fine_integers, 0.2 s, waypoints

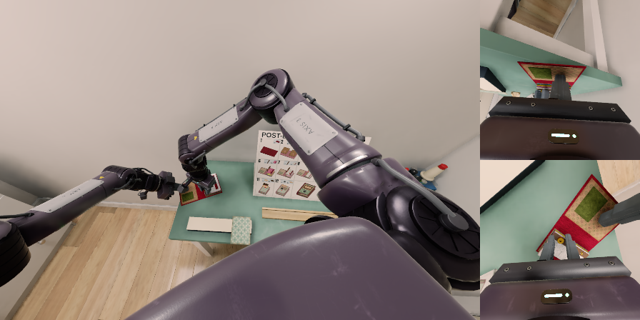R 495 -61 833, 0 1 -100, 84 55 0, 21. L 553 16 818, -11 -66 -74, 99 -16 0, 0. Base. Head -29 52. Camera 123 -36 1482, 54 -30 -79, -48 -88 0
49468,-6066,83307,-14909,-27601,-97,2101,55317,1627,81832,19510,16567,-7524,0,0,0,0,-4979,9013

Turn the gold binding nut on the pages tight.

49535,-6118,83331,-8180,-30262,-70,1,55246,1651,81543,19544,16610,-7514,122,-3,5,3,-4959,9007
